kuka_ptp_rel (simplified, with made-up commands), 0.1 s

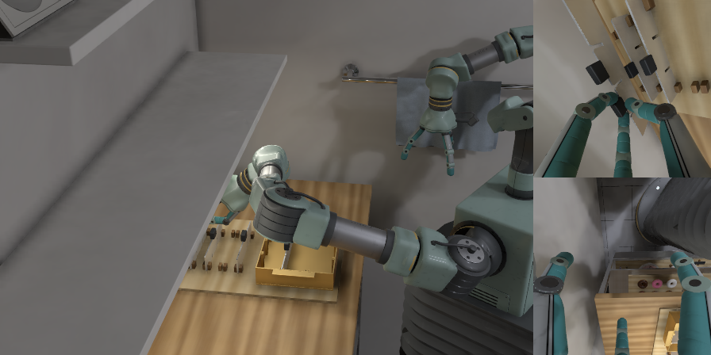R joints -18 144 27 121 -67 77 111, 370 -259 1021, 0 0 -100, 0 100 0, 142, tips 0 -82 147, 71 41 147, -71 41 147. L joints 115 40 -115 96 -149 91 -114, 672 328 995, 65 38 -66, -55 -37 -75, 19, tips 0 13 147, 18 -5 152, -19 -7 153. Torso joints 251. Base. Camera -451 1290 1911, 60 -64 -48, -74 -67 -3

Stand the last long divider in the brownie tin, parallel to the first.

R: PTP_REL {A1 0.00, A2 0.01, A3 0.00, A4 -0.05, A5 0.01, A6 0.04, A7 -0.05}
L: PTP_REL {A1 0.79, A2 0.19, A3 2.18, A4 1.92, A5 3.72, A6 3.43, A7 -1.59}
L: GRIP(4.0)
